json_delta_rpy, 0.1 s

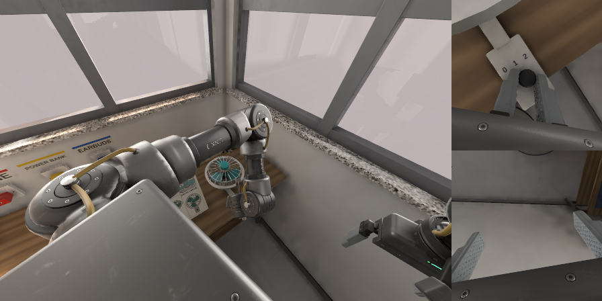R 355 -153 336, 0 0 -100, 0 100 0, 110. L 411 209 38, 41 23 -88, 49 -87 0, 20. Base. Head 40 45. Camera 113 52 708, 55 45 -70, 64 -77 0

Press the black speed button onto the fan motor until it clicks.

{"left": {"position": {"x": 0.1, "y": 0.0, "z": -3.5}, "grip": 0.00}}
